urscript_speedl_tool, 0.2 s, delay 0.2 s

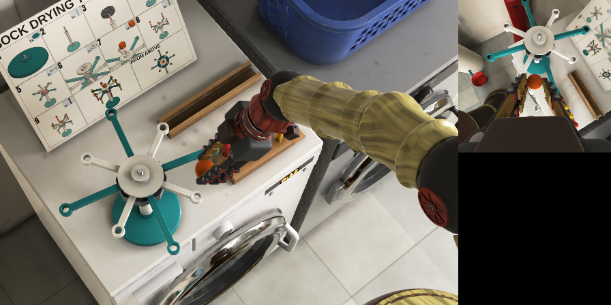R 27 1235 527, -42 91 -6, -19 -3 98, 36. Base. Camera 1496, 5 91 41, 100 -5 0

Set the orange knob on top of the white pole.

speedl(in_tool([0.195, 0.078, 0.050, 0.43, 0.20, -0.59]), a=5)
rq_move(205)
set_base([0.000, 0.000, 0.00])
